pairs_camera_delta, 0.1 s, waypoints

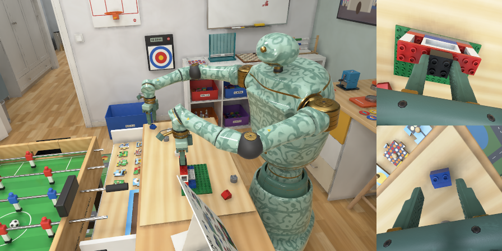R -217 -30 1533, 3 87 49, 38 -46 80, 48. L -24 143 1085, 4 87 50, -7 -49 87, 31. Base. Camera 780, -4 -87 -49

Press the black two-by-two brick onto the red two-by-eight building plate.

R: position x=+0 y=-1 z=+0 | L: position x=+1 y=+7 z=+4 grip=-31 | base forward=+0 left=+0 turn_left=+0.0
